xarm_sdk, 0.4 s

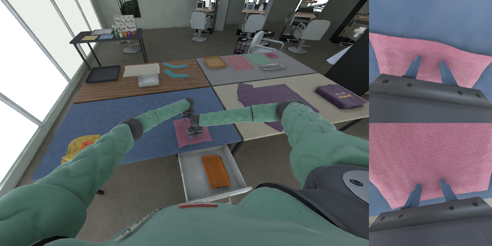R 657 -212 819, 0 0 -100, 0 -100 0, 48. L 845 -204 820, 0 1 -100, 0 -100 -1, 47. Base. Head -12 50. Camera 143 -22 1671, 62 -13 -77, -21 -98 0
right.set_servo_cartesian([657.2, -211.7, 819.5, -180.0, 0.1, 0.1])
right.set_gripper_position(368)
left.set_servo_cartesian([845.5, -204.3, 819.7, -179.7, 0.2, -0.2])
left.set_gripper_position(365)
base.move(0.0, 0.0, 0.0)
head.move(-12.1, 50.1)

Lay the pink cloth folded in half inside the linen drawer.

right.set_servo_cartesian([657.4, -212.0, 814.4, -180.0, 0.1, 0.1])
right.set_gripper_position(337)
left.set_servo_cartesian([844.7, -203.7, 814.4, -179.7, 0.2, -0.2])
left.set_gripper_position(326)
